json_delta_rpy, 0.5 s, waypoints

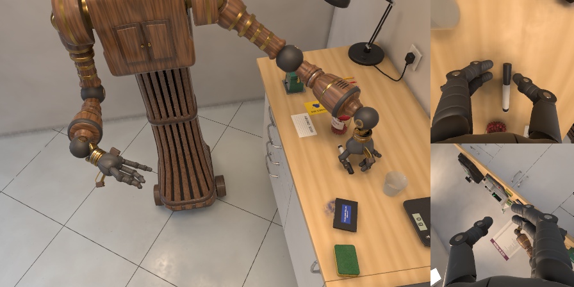R 542 -87 177, 57 78 -25, -64 23 -74, 34, tips 0 -26 145, 23 24 146, 0 25 147, -23 101 131. L 513 696 40, 10 3 -99, -6 -100 -4, 36, tips 0 29 145, 23 -25 146, 0 -25 146, -23 -98 133. Camera 1206 167 1165, -62 2 -79, 12 99 -7

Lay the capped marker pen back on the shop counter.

{"right": {"position": {"x": -0.2, "y": -0.2, "z": 0.1}, "rotation": {"roll": 0.1, "pitch": 0.0, "yaw": 0.0}, "thumb": {"thumb_x": 0.0, "thumb_y": 0.1, "thumb_z": 0.1}, "index": {"index_x": 0.0, "index_y": 0.4, "index_z": 0.1}, "middle": {"middle_x": 0.0, "middle_y": 0.9, "middle_z": -0.2}, "ring": {"ring_x": 0.0, "ring_y": 2.5, "ring_z": -1.7}}, "left": {"position": {"x": -11.3, "y": -9.6, "z": 38.0}, "rotation": {"roll": -0.1, "pitch": 0.0, "yaw": 0.0}, "grip": 0.27, "thumb": {"thumb_x": 0.0, "thumb_y": -1.2, "thumb_z": 0.1}, "index": {"index_x": 0.0, "index_y": 0.5, "index_z": -0.4}, "middle": {"middle_x": 0.0, "middle_y": -0.1, "middle_z": -0.1}, "ring": {"ring_x": 0.0, "ring_y": -3.7, "ring_z": -3.7}}}
